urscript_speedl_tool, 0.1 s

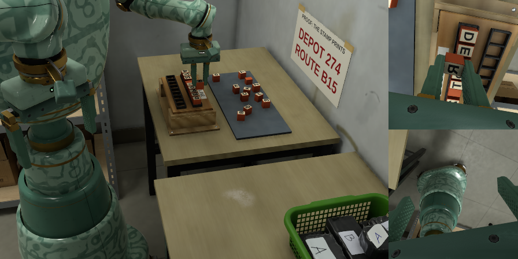R -206 406 516, 0 100 0, -66 0 -75, 110. L 29 634 1114, 1 100 0, -99 1 -17, 23. Base. Camera 760, 1 59 81, 100 -2 0

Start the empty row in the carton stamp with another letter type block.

speedl(in_tool([0.000, 0.000, 0.000, 0.00, 0.00, 0.00]), a=5) # right
rq_move(0) # right
speedl(in_tool([0.081, 0.158, 0.014, 0.00, 0.01, -0.10]), a=5) # left
rq_move(255) # left
set_base([0.000, 0.000, 0.00])
